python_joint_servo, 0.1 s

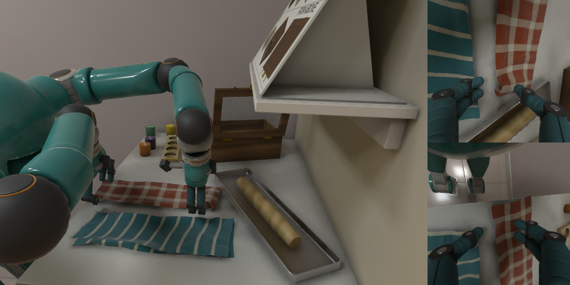R joints 109 43 -70 137 86 -68 26, 260 60 874, -13 42 -90, -1 91 42, 52, tips 0 -35 145, 12 34 147, -12 34 147. L joints 124 36 -90 83 97 -102 -15, 518 77 871, -3 40 -92, -5 91 40, 52, tips 0 35 146, 12 -33 147, -12 -34 147. Torso joints 378. Base. Camera 648 -545 1269, -15 92 -37, 99 17 2
right.servo_j([1.895, 0.750, -1.216, 2.391, 1.498, -1.178, 0.456])
right.gripper.move(0.052)
right.move_thumb(0.000, -0.035, 0.145)
right.move_index(0.012, 0.034, 0.147)
right.move_middle(-0.012, 0.034, 0.147)
left.servo_j([2.170, 0.628, -1.570, 1.454, 1.688, -1.779, -0.254])
left.gripper.move(0.052)
left.move_thumb(0.000, 0.035, 0.146)
left.move_index(0.012, -0.033, 0.147)
left.move_middle(-0.012, -0.034, 0.147)
torso.move(0.378)
base.move(0.000, 0.000, 0.000)

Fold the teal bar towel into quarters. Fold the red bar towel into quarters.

right.servo_j([1.937, 0.793, -1.179, 2.338, 1.649, -1.227, 0.169])
right.gripper.move(0.053)
right.move_thumb(0.000, -0.036, 0.145)
right.move_middle(-0.012, 0.034, 0.146)
left.servo_j([2.217, 0.663, -1.580, 1.479, 1.779, -1.760, -0.074])
left.gripper.move(0.053)
left.move_thumb(0.000, 0.035, 0.145)
left.move_index(0.012, -0.034, 0.147)
left.move_middle(-0.012, -0.035, 0.147)
